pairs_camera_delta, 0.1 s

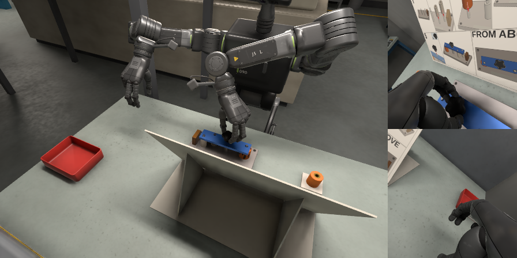R -180 -110 754, 0 73 68, -44 61 -66, 62, tips 15 8 124, 24 85 126, 6 85 125, -10 40 66, -21 39 60. L 112 19 694, -1 73 68, -54 -58 61, 29, tips 15 -25 124, 24 -69 125, 5 -68 124, -10 -43 56, -22 -42 51. Base. Camera 1426, 1 -73 -68

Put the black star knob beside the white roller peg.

R: position x=+1 y=+0 z=-1 rotation rx=+0.0 ry=-0.1 rz=+0.0 grip=+1 thumb thumb_x=+0 thumb_y=+0 thumb_z=+0 index index_x=+0 index_y=+0 index_z=+0 middle middle_x=+0 middle_y=+0 middle_z=+0 little little_x=+0 little_y=+0 little_z=+0 | L: position x=+0 y=-2 z=-2 rotation rx=+0.0 ry=-0.5 rz=-1.1 grip=-15 thumb thumb_x=+5 thumb_y=-32 thumb_z=-12 index index_x=-3 index_y=+16 index_z=-5 middle middle_x=+0 middle_y=+14 middle_z=-5 ring ring_x=+0 ring_y=+0 ring_z=+0 little little_x=+1 little_y=+1 little_z=+1 | base forward=+0 left=+0 turn_left=+0.0
